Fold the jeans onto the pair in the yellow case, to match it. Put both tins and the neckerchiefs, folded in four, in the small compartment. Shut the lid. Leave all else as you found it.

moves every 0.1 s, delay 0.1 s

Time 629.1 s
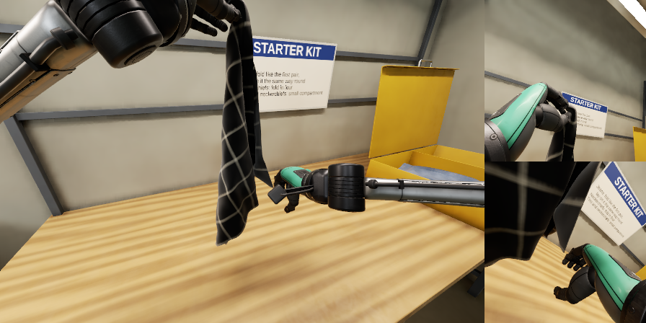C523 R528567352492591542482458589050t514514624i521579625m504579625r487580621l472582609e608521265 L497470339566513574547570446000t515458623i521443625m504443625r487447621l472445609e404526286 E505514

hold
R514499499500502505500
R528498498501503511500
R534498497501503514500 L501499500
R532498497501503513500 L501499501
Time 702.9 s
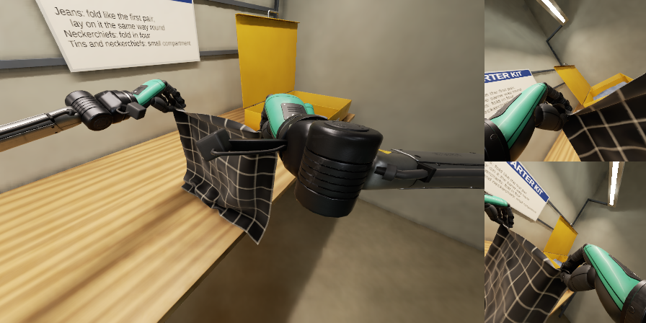C535 R514538333491572568506432573000t514546622i521555626m504553624r487548621l473550609e603532280 L455541384540566564476574438000t515455622i522444626m504448624r487452621l472449609e387535267 E500526

R509510511497501500500 L510511511499498500500
R510510511497500501500 L509511511
R510511511498500501500 L509511511499498500500
R510512511498500501500 L510511511
R510512511497500500500e508502493 L510512511499499500500
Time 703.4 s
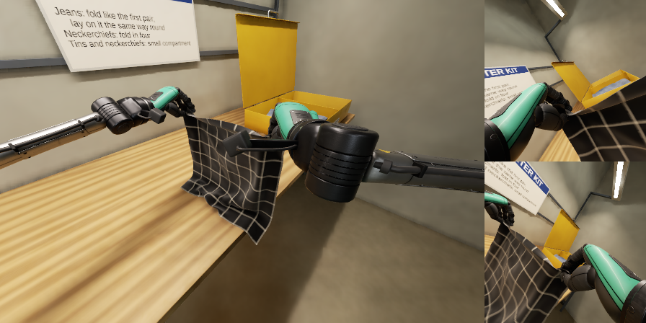C535 R519544339491575565507435576000t514546622i521555626m504553624r487548621l473550609e607536276 L460547391538567563477573436000t515455622i522444626m504448624r487452621l472449609e392541274 E500526

R510513511497500500500e507501493 L509513511499498500500
R509513510498500501500 L510513511499498500500
R510513511498500501500 L510512511499498500500
R510513511497500500500 L510513511499499500500
R510513511497500500500 L510513511499499500500
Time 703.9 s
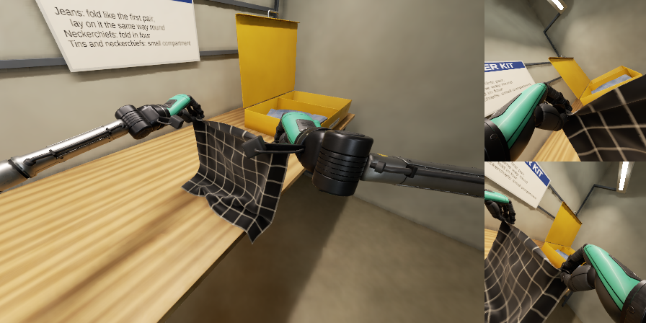C535 R525551345490579561507439579000t514546622i521555626m504553624r487548621l473550609e610538273 L465554397536569563479572434000t515455622i522444626m504448624r487452621l472449609e398546279 E500526

R510513511497501501500 L510514511499498500500
R509513511498500501500 L510513511499498499500
R509513511498500501500 L509513511499498500500
R510514511497500501500 L509513511499498500500
R510514511497500501500 L510514511
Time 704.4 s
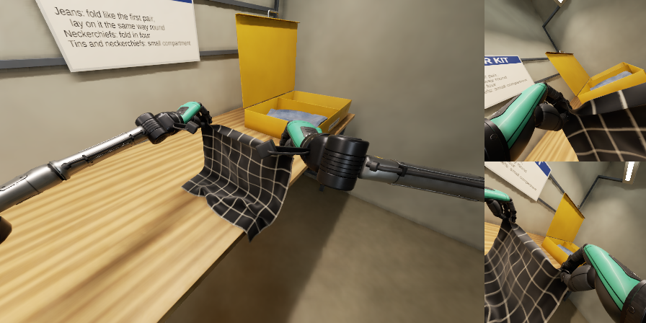C535 R530559351489582557508444582000t514546622i521555626m504553624r487548621l473550609e612540271 L470562403535570562481570431000t515455622i522444626m504448624r487452621l472449609e406551284 E500526

R510514511497500500500 L510514511499498500500
R511514511497500500500 L510514511498498500500
R510514511497500501500 L510515511498498499500
R510515511497500501500e502500498 L509514511499498499500
R509515510496499501500 L509515510499498500500
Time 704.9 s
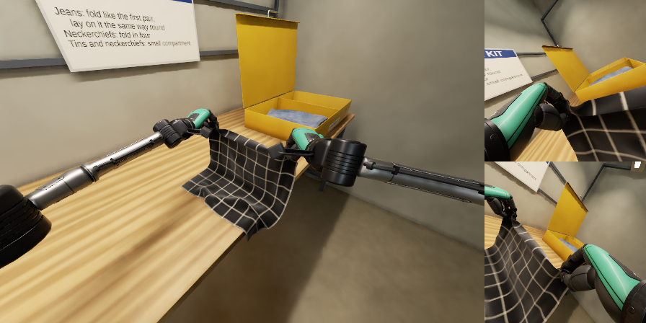C535 R535567357488585552509449585000t514546622i521555626m504553624r487548621l473550609e614542269 L476570409534572561484568429000t515455622i522444626m504448624r487452621l472449609e415555288 E500526

R508514509497499501500 L508515509499498500500
R507514508497500501500 L507514508499498500500
R506515507497500500500 L506514507498499499500
R505515506498500500500 L505513506
R505514506498500500500 L504514506499499499500
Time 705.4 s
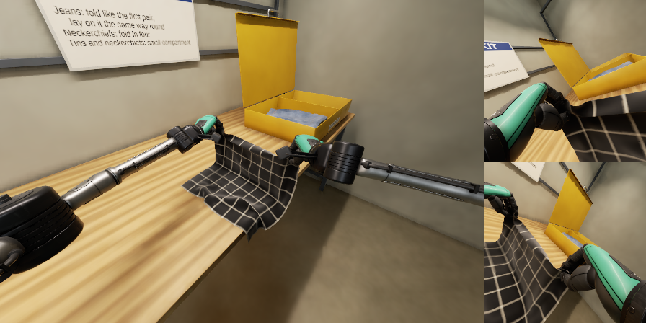C535 R539575362487588547509454588000t514546622i521555626m504553624r487548621l473550609e614543269 L479578413533573560487566426000t515455622i522444626m504448624r487452621l472449609e424557291 E500526

R505514505498500500500 L504515505498499500500
R504514504498500500500 L504514504498499499500
R503513503498500501500 L503512504
R502508502 L502509502
hold
